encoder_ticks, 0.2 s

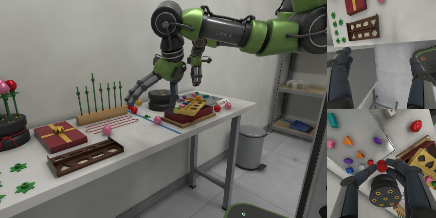R joints -12 -2 98 -34 -78 -118, 486 -194 130, -3 2 -100, -66 75 3, 18, tips 0 -19 145, 12 17 146, -12 16 147. L joints 29 -14 116 20 -109 33, 390 351 161, 38 23 -90, -41 -83 -39, 126, tips 0 75 145, 12 -74 147, -12 -74 147. Torso joints 788. Base. Camera 63 819 334, 50 -81 -31, -85 -52 -1
1914,2031,3165,1665,1159,708,18,0,-19,145,12,17,146,-12,16,147,2374,1887,3365,2279,805,2423,126,0,75,145,12,-74,147,-12,-74,147,788,0,0,2048

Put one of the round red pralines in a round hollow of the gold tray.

1800,2035,3159,1649,1112,779,3,0,-14,144,12,13,145,-12,13,145,2374,1887,3365,2279,804,2423,126,0,75,145,12,-74,147,-12,-74,147,788,0,0,2048
